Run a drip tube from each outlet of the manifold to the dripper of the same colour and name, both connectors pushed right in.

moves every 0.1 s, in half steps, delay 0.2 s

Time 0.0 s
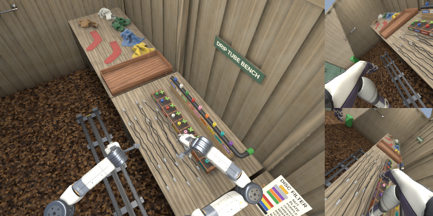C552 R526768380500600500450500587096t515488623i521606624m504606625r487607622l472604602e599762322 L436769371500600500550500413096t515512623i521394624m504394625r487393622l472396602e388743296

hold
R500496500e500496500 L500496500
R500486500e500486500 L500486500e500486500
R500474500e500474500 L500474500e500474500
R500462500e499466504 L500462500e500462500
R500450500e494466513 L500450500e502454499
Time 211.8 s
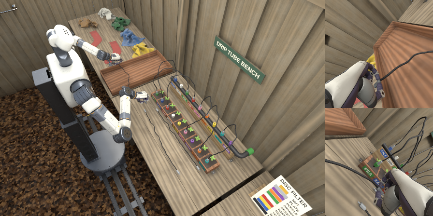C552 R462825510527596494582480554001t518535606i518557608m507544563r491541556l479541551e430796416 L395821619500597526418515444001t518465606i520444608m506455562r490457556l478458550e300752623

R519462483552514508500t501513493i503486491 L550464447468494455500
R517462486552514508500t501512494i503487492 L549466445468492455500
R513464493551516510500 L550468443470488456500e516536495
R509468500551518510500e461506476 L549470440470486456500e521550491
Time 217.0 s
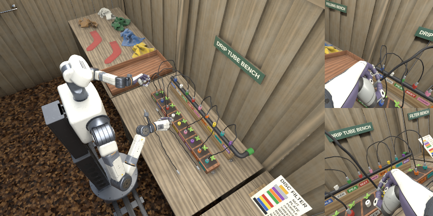C552 R504801455530549581595482476001t517535606i519557608m507545563r490543556l478542550e434811351 L473780520583553483474511404001t518465606i521444608m506455562r490457556l478458550e361783547

R502512529509512508500 L570424523490496494500e586484498
R502512529509512508500 L575434526492496491500e576482495
R502514529508512509500 L581444528494498487500t502488494i503512492e567484492
R502514529508512509500e496506539 L586454531496500484500t502485492i504515490e558490487
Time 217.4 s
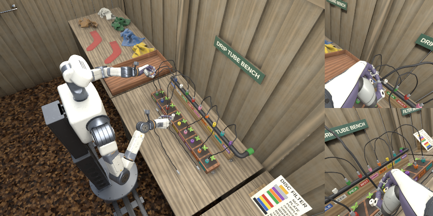C552 R505803461534546582594489467001t517535606i519557608m507545563r490543556l478542550e430815361 L486762523584551481478501402001t519465606i519444608m506455562r490457556l478458550e381780548

R504514530509512508500e514504531 L592476536496500482500t502482490i504517488e549498482
R506514533510510506500e524502527 L596498538496498482500t502480488i505519486e542504478
R510516538509508505500e529500526 L591528538497498485500t502477486i505521483
R514516540509506500500e535498524 L584550534498500487500t503475484i506523481
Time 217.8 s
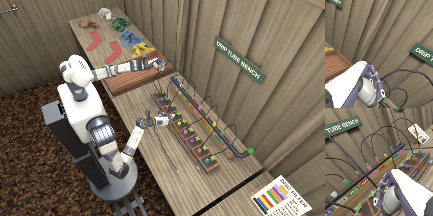C552 R506806467539543582591498458001t517535606i519557608m507545563r490543556l478542550e429817370 L504752530589541480478499402001t519465606i519444608m506455562r490457556l478458550e394778546

R515518538508502498500e539496516 L573570530498500487500t503474482i506524479
R515520534506500497500e542494510 L565584523499498490500
R517522526505500499500e540492507 L550596510499498493500
R516524521e528494507 L534602496t502474481i506526480
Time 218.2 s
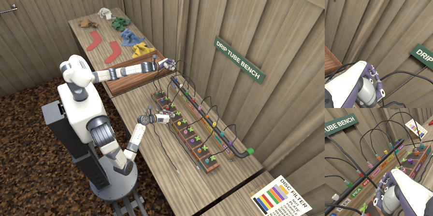C552 R508809475542538582589501454001t517535606i519557608m507545563r490543556l478542550e435816374 L522760537592532479478499402000t519464606i519443608m506455562r490457556l478458550e400781540

R514524515 L520608486499500497500
R512522511 L513602485
R510522506 L510592490t503477484i506524482
R511518504 L513576498t503481488i505521486m500500499r500499499l500499499e501520473
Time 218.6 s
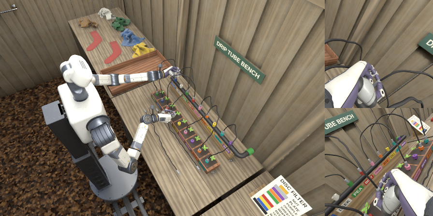C552 R512814480542536583589502454001t517535606i519557608m507545563r490543556l478542550e441815376 L530780537593529479479499402000t518464606i519443608m506455562r490457556l478458550e401789533

R510516503 L511558504t502484491i504518489
R507512504 L510542506t501487493i503515491
R502506504 L505522503l500500501
L502508501m500500501
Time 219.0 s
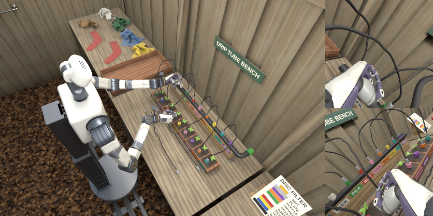C552 R514818481542536583589502454001t517535606i519557608m507545563r490543556l478542550e442815377 L533796536594529479479499402000t518464606i518443608m506455562r490456555l478458550e401794526

hold
hold
hold
hold
